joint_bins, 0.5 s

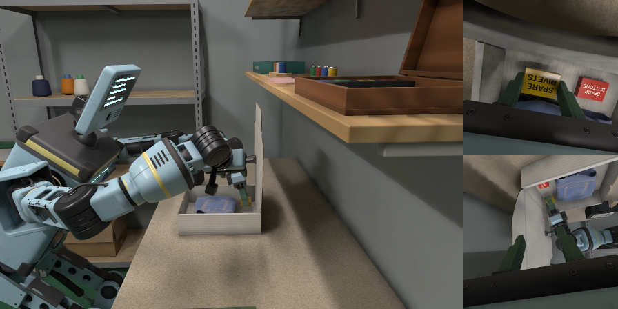R joints 138 46 -75 65 -52 77 -55, 665 -241 252, 26 77 -58, -96 24 -12, 53. L joints 132 3 -91 48 85 -83 44, 713 47 47, 25 -1 -97, -1 -100 0, 54. Torso joints 255. Base. Camera 650 -1147 561, 1 96 -27, 100 -2 -1

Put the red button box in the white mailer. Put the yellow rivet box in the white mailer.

129 113 128 106 128 109 162 117 120 129 127 131 123 134 131 115 128 128 128 128
